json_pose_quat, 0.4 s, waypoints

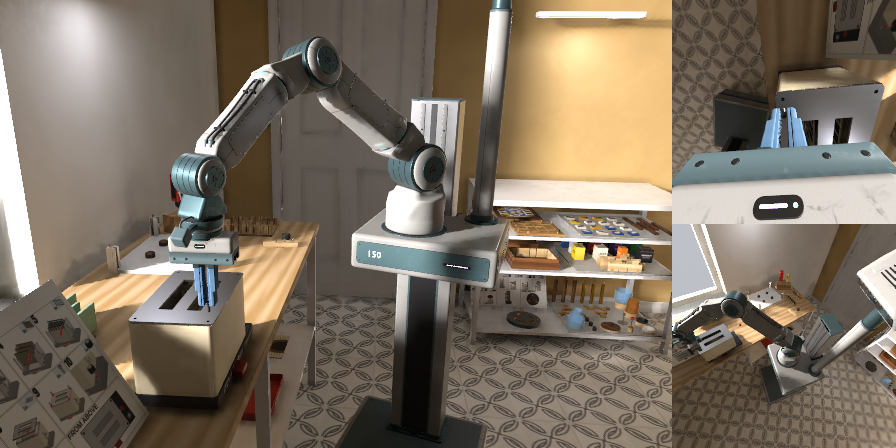R 609 -236 221, -1 0 -100, 32 -95 0, 8. Base. Camera 1325 303 623, -89 -36 -29, -38 92 1
{"arm": {"position": [0.609, -0.236, 0.221], "rotation": [0.001, -0.987, -0.163, 0.004], "gripper": 0.008}, "base": [0.000, 0.000, 0.000]}

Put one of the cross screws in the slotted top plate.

{"arm": {"position": [0.619, -0.232, 0.219], "rotation": [0.000, -0.987, -0.163, 0.001], "gripper": 0.000}}
